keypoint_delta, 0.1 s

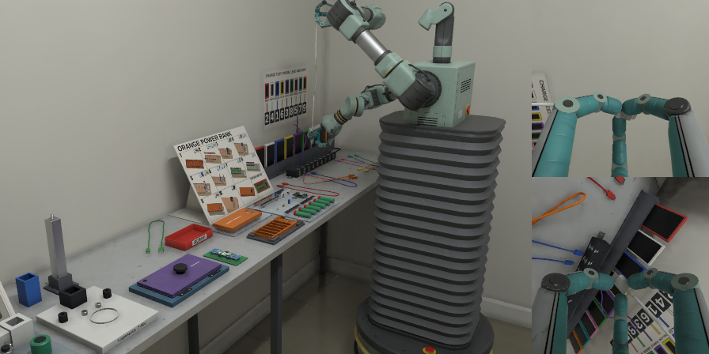R 202 491 2159, -65 66 38, -57 -75 34, 21, tips 0 -18 132, 16 10 133, -16 10 133. L 201 -26 2189, -92 -6 39, -14 -87 -48, 9, tips 0 11 133, 10 -1 132, -13 -9 133. Base. Camera 679, 0 29 96, 100 0 0

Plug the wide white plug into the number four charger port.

R500500500498497502503503499t500500500i499500499m500499500 L500500500501507504499492496t500493495i489502493m513509491 B500500500
